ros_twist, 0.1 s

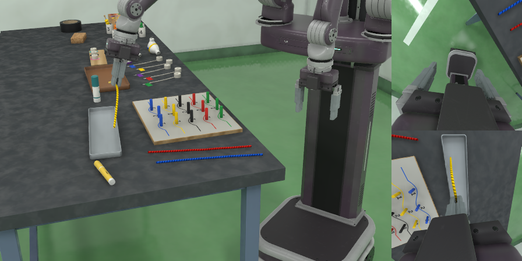R 623 -418 965, 27 -12 -96, 76 -59 28, 4. L 381 122 907, 0 0 -100, 0 -100 0, 94. Camera 1674 654 1470, -73 -54 -41, -59 81 -2

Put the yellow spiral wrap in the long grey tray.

right_twist: {linear: {x: 0.119, y: -0.007, z: 0.000}, angular: {x: -0.05, y: -0.26, z: -0.27}}
right_gripper: {position: 0.000}
left_twist: {linear: {x: 0.000, y: 0.000, z: 0.000}, angular: {x: 0.00, y: 0.00, z: 0.00}}
left_gripper: {position: 0.094}
